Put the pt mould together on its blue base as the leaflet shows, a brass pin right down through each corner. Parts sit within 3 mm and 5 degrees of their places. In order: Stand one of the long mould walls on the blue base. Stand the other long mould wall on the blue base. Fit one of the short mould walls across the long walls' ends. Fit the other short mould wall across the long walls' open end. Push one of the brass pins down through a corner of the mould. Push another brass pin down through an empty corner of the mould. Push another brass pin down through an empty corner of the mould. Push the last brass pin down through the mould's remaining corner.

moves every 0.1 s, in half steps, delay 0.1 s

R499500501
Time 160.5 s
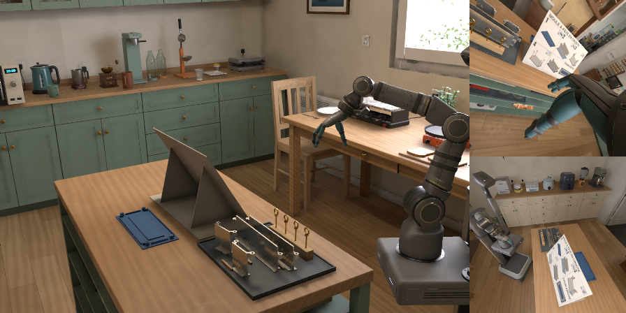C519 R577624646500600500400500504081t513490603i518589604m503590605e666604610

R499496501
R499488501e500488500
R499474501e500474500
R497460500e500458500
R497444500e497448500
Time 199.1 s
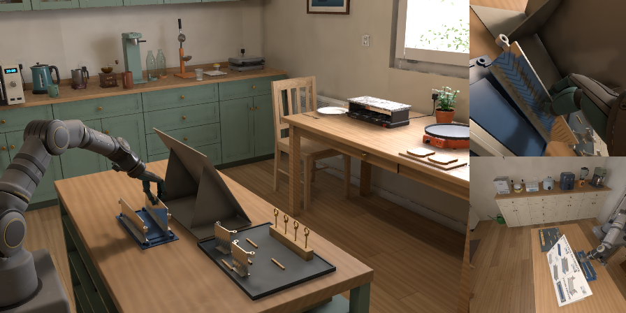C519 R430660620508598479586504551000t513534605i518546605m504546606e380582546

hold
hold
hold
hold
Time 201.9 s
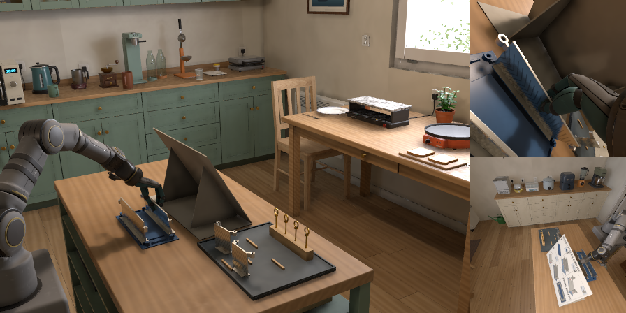C519 R429665620516597484583496555000t512533605i518545605m503544605e377582547

hold
hold
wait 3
R504494498
R504486498499500501500
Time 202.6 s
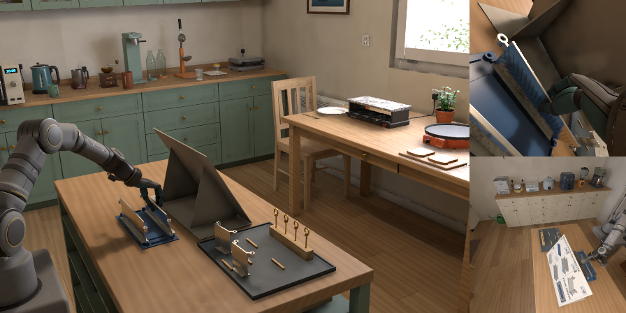C519 R429665620516597484583495556000t513533605i518545605m503544605e376582547

R506484500496500504500
R504484498493500507500
R503488500494500510500
R504492498494500510500
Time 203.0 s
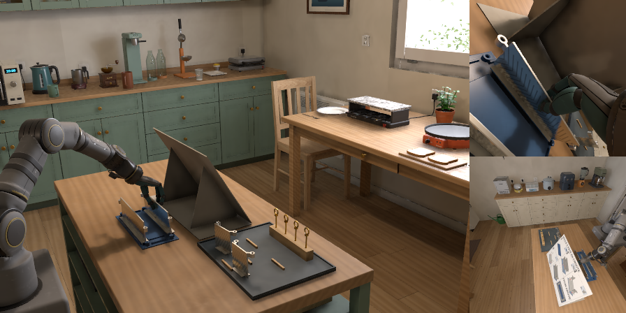C519 R430663620514597482583498555000t513533605i518546605m503545605e377582546

R503494500494500510500
R506494500494500510500
R503494500494500510500t500510497m500497499
R506494500494500510500
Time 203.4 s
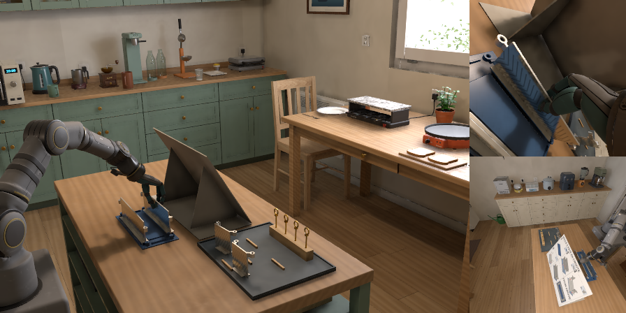C519 R430663620509597479583505555000t513533605i518546605m503545605e380582546

R503494500492500509500
R503494500492500509500
R503494500491500510500
R503494500492500512500
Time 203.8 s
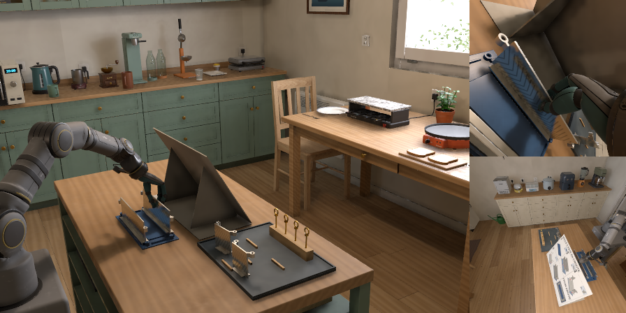C519 R430662620504597475583511555000t513533605i518546605m503546606e382584547

R506494500494500510500
R504494498494500510500
R504494498494500510500
R504494498494500510500
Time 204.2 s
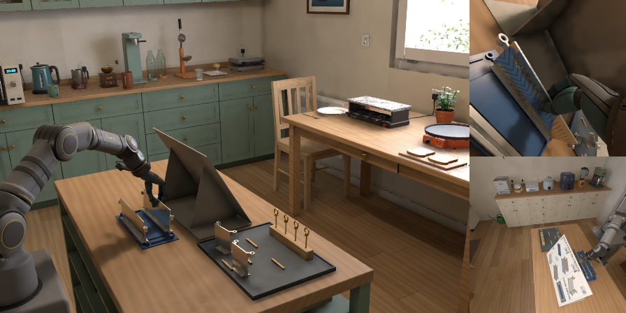C519 R430662620499596471582518554000t513533605i518546605m503546606e385586547

R504496498494500510500
R503496500495500509500
R503496500495500506500
hold
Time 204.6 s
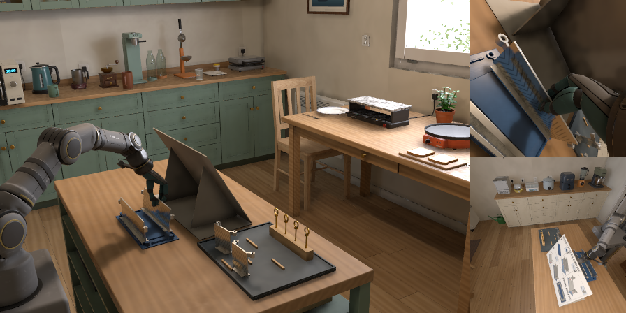C519 R431661620494594468581524554000t513533605i518546605m503546606e387589548

hold
R501496499
hold
hold
hold
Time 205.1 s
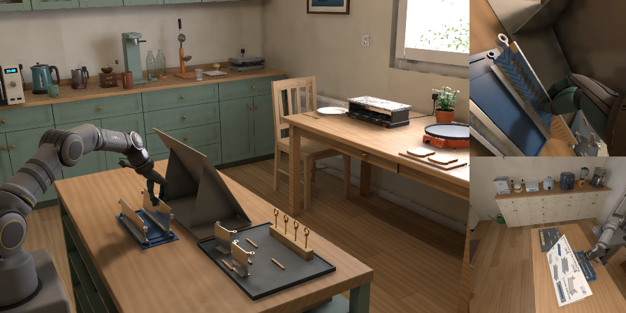C519 R431661620493594466581525554000t513533605i518546605m503546606e388590548

R499498499501502496500
R499498499502502491500
R496500499502502489500
R496500499503502487500
hold
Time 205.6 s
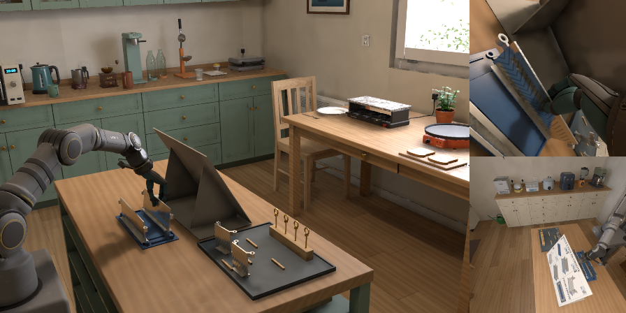C519 R430662620495594467582522553000t513533605i518546605m503546606e386589548

R499502499
R500504497t499510496m501496498
R501508499
R506508500
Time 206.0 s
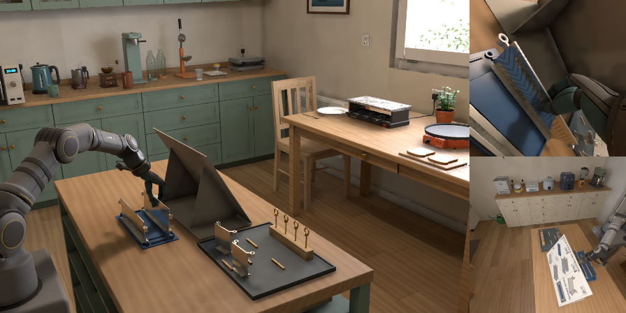C519 R430662620499595468583518553000t513534605i518546605m503546606e385588549

R509506502
R507502507501500499500
R502502507503500497500
R497504503508500494500
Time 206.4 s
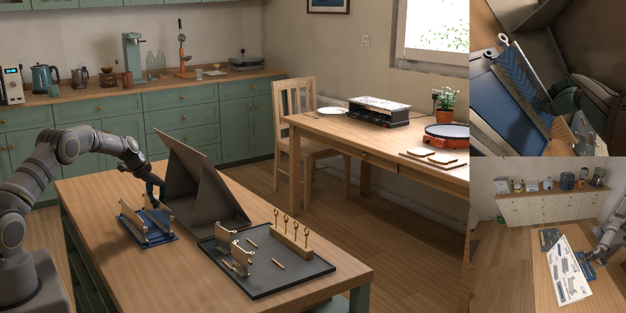C519 R431664621499595468583518553000t512534605i518546605m504546606e385590549

R494508498511500491500
R493508493513500488500
R492508491513500488500
R492506491511500491500
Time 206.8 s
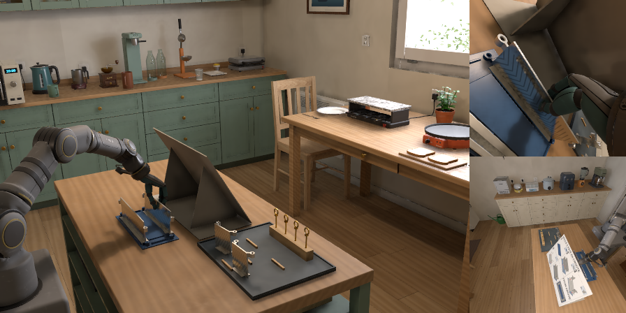C519 R430665621503596472584513553000t512534605i518546605m504546606e383588549

R494504492508500494500
hold
hold
hold
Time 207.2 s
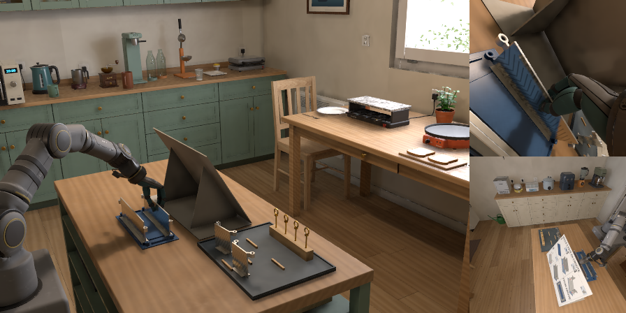C519 R429666620507597477584506554000t512533605i518546605m504546606e381585548

hold
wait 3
R501500499t500505498i500498499m500498499
Rt500501500i500499500m500499500
Rt500499500i500501500m500501500
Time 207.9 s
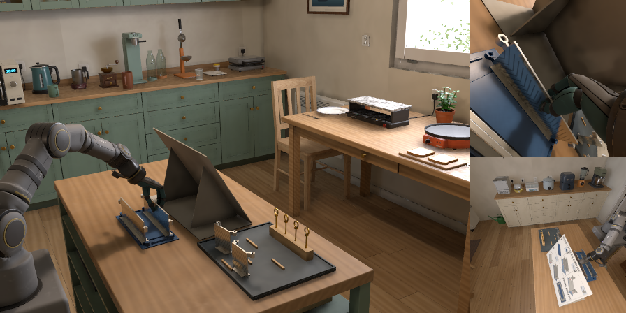C519 R429666620508597478584506554000t512533605i518546605m504545605e380585548

Rt500499500i500502500m500502500
Rt500498500i500503500m500503500
Rt500498500i500503500m500503500
Rt500492499i500508500m500508500
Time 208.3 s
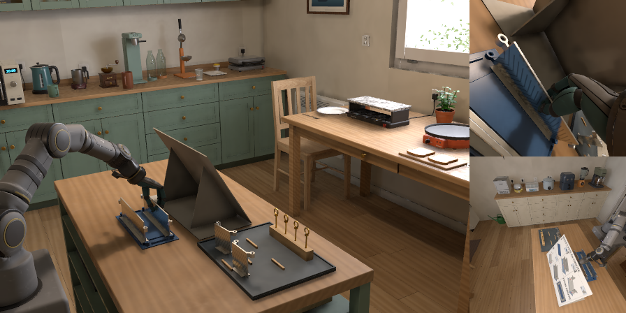C519 R429666620508597478584506554004t512531605i518548605m503547606e380585548

Rt500487499i500513500m500512499
Rt501488499m500512499
Rm500507500
hold
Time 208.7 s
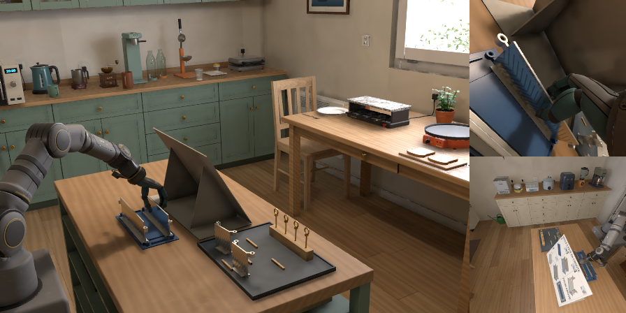C519 R429666620508597477584506554026t512520604i518560605m503558605e380585548

hold
R501492499
R501478499
R508458488
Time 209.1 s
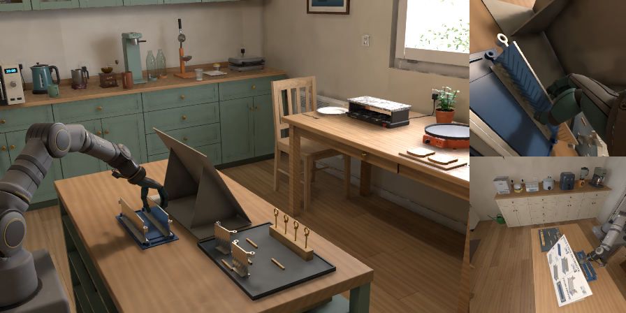C519 R429666620508597477584506554032t513517604i518562605m503561605e380585548

R520436472500500497500
R538434445500498497500
R557446417500496494500
R573466394498496493500
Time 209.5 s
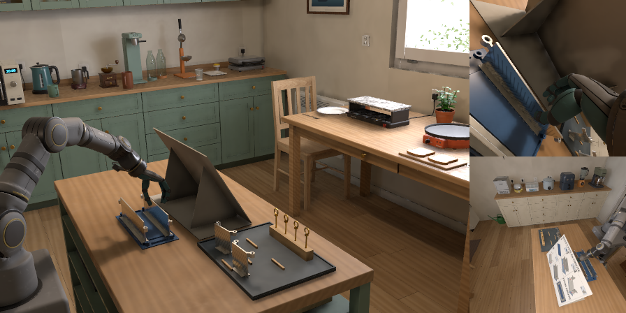C519 R433657616509597478584505554032t513517604i518562605m503561605e380580544

R585480377497496492500
R591490373497494492500
R597494372497494492500
R602496376499494492500
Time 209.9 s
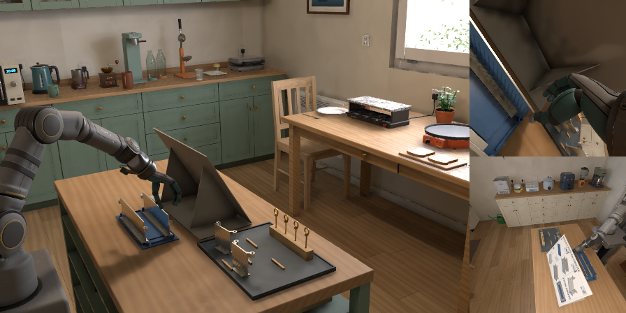C519 R445654598514596477583502556032t513517604i518562605m503561605e382571535

R606494380499496492500
R614494387498496490500
R621494396498496490500
R628496410498494490500
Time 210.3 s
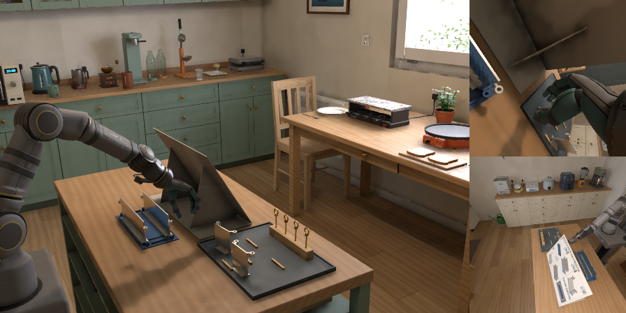C519 R461653581519595477581499559032t513517604i518562605m503561605e385567527

R632496430498494490500
R618502452
R590508470
R559512485500498497500
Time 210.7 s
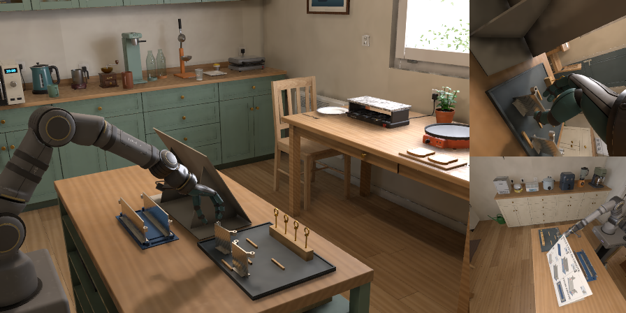C519 R480653570523594476579496561032t513517604i518562605m503561605e394570524

hold
hold
hold
hold
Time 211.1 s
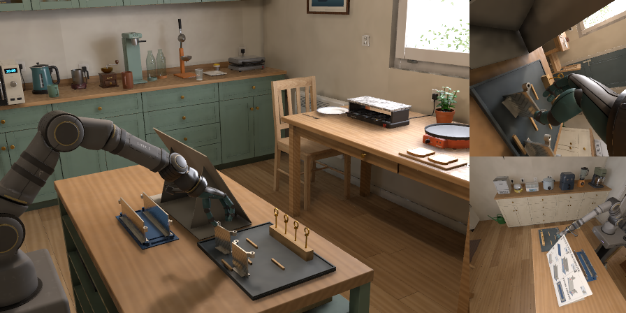C519 R486655569524594476579495562032t513517604i518562605m503561605e398573524

R501500499
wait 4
R500500500
hold
hold
R500510500t500504500i500495500m500495500
R500520500
R500538500t500504500i500495500m500495500
R500548500500500497500t500503500i500495500m500495500
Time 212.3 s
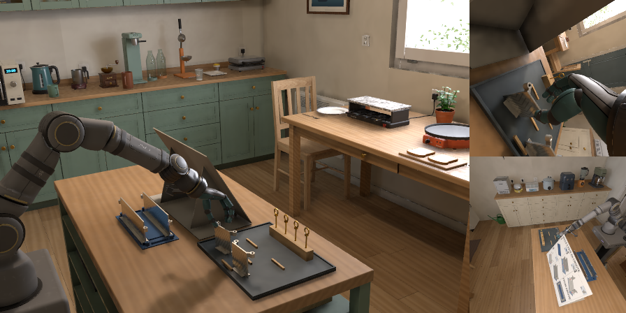C519 R486656569524594476579495561026t513519604i518558605m503558605e399573524

R501550499t500503500i500495500m500495500
R500542500t500503500i500495500m500495500
R500526500t500503500i500495500m500495500
R501514499t500503500i500495500m500495500
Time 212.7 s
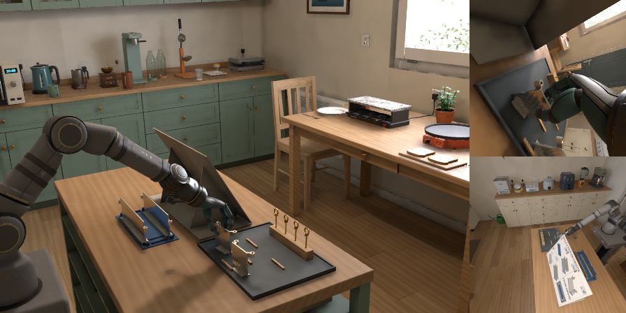C519 R486663569525594476579494561017t513523604i518553605m503552605e399576529

Rt500503500i500495500m500495500
Rt500504500i500495500m500495500
Ri500494500m500495500
Rt500504501i500495500m500495500
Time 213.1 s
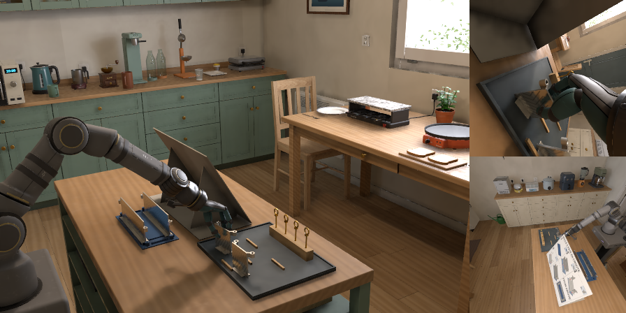C519 R486665569526594476579494561008t513526604i518547606m503546606e399577530

Rt499504500
Rt499505500
Rt500504499i499496499m500498499
Rt501506498i499495498m500497498
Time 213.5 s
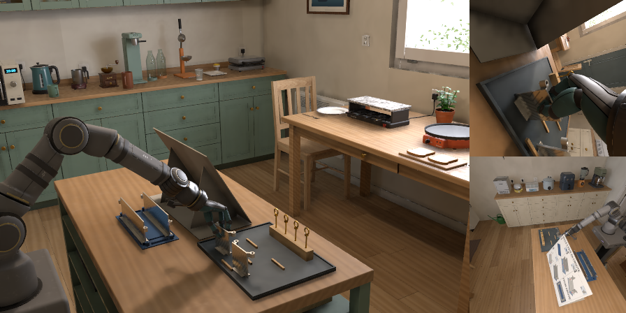C519 R486665569526594476579494561001t513529605i518543606m503543606e399577530

R501496499
R501486499t501507498i500494498m500496499
R500472500
R497452500
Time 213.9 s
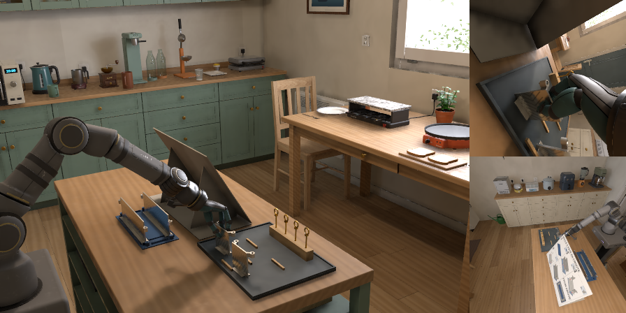C519 R486665569526594476579494561000t513529605i518542606m503542606e399577530

R492434501500498500500
R482420500500494500500
R466412502500488500500
R441416504500478500500
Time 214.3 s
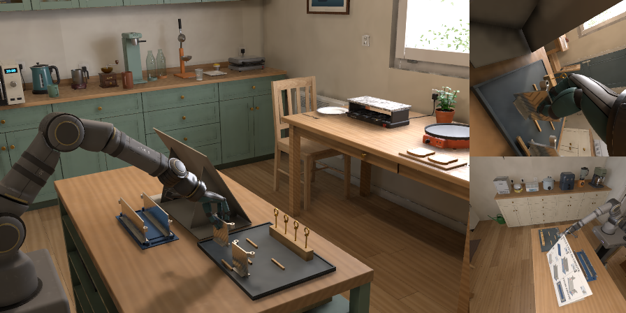C519 R485656569526594476578494562000t513529605i519541605m503541606e397573526

R416424511499466499500
R391444524497456497500
R375464542496446496500
R371480564496440496500
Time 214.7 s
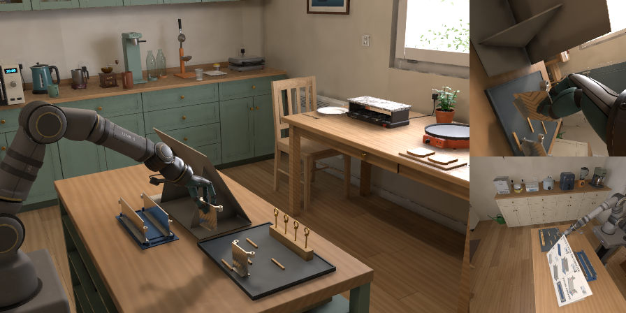C519 R474645571530593480568494573000t513529605i519541605m503541606e390565517

R373488586496438496500
R380492602497436497500
R383494610497436497500
R385494615498436496500t500508498i499497499m501497498
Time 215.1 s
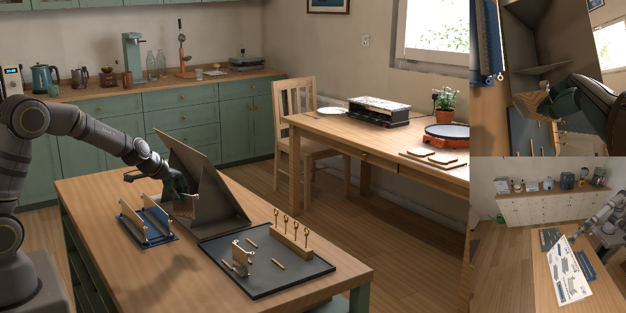C519 R455642583537592488542494590000t513529605i519541605m503541606e384561512

R388494617498438496500
R391492617498438496500
R391492617500438497500
R394492617501438496500
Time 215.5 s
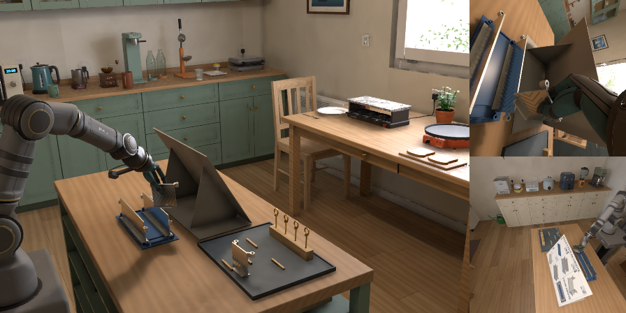C519 R438641601541591500510496599000t513529605i518542605m504541606e386562513

R394492617501438496500e557538532
R395492618502438494500
R398492615502438494500
R403500609504442496500
